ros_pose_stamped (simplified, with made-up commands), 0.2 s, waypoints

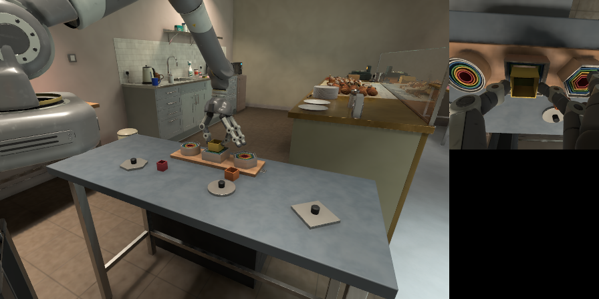R 632 174 944, -14 -6 -99, 41 -91 0, 45, tips 0 -35 176, 30 112 167, 0 33 178, -30 116 164. Base. Camera 77 -549 1271, 59 71 -38, 77 -64 0
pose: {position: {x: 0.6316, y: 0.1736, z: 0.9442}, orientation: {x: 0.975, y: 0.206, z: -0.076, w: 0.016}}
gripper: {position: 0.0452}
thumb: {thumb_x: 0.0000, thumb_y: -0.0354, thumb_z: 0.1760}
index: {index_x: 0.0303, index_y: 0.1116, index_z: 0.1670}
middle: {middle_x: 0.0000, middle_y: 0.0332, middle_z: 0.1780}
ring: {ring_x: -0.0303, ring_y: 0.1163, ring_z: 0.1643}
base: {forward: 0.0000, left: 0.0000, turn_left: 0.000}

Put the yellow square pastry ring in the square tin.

pose: {position: {x: 0.6319, y: 0.1737, z: 0.9336}, orientation: {x: 0.975, y: 0.207, z: -0.075, w: 0.016}}
gripper: {position: 0.0314}
thumb: {thumb_x: 0.0000, thumb_y: -0.0319, thumb_z: 0.1750}
index: {index_x: 0.0303, index_y: 0.1113, index_z: 0.1672}
middle: {middle_x: 0.0000, middle_y: 0.0291, middle_z: 0.1771}
ring: {ring_x: -0.0303, ring_y: 0.1165, ring_z: 0.1643}
base: {forward: 0.0006, left: 0.0000, turn_left: -0.001}
